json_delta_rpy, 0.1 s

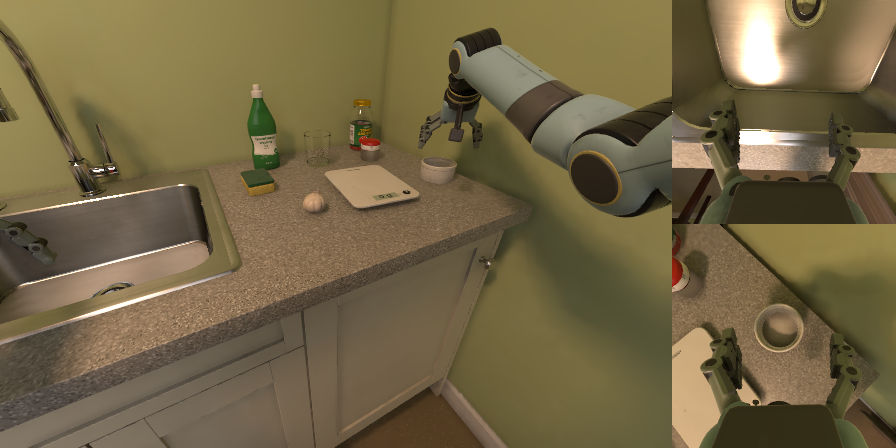R 627 -610 1012, 40 -39 -83, -70 -72 1, 104. L 615 241 949, 0 0 -100, 0 -100 0, 104. Camera 152 -42 1208, 75 -40 -53, -47 -88 0

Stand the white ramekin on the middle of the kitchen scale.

{"right": {"position": {"x": 2.1, "y": -0.5, "z": -1.7}}}
